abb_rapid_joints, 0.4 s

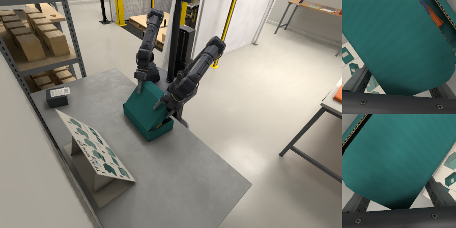R joints -90 36 -56 109 16 31 -98, 410 82 171, 47 26 -84, 68 50 53, 79. L joints 65 10 50 101 4 52 -172, 461 305 172, 37 -40 -84, -38 75 -53, 79. Torso joints 425. Base. Camera 1066 757 885, -61 -39 -69, -61 78 10
T_ROB_R: MoveAbsJ [-90.4,36.1,-56.5,108.8,16.5,30.6,-98.2], vmax, fine, tool0;
T_ROB_R: g_MoveTo 79.1;
T_ROB_L: MoveAbsJ [64.7,10.5,50.4,101.2,3.8,52.3,-172.5], vmax, fine, tool0;
T_ROB_L: g_MoveTo 79.2;
Set_torso [425.4];
Set_base [0.0,0.0,0.0];

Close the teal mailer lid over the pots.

T_ROB_R: MoveAbsJ [-96.8,39.7,-58.8,116.0,15.7,18.6,-95.8], vmax, fine, tool0;
T_ROB_R: g_MoveTo 79.0;
T_ROB_L: MoveAbsJ [89.4,19.7,77.1,106.8,-3.7,45.7,-172.8], vmax, fine, tool0;
T_ROB_L: g_MoveTo 78.8;
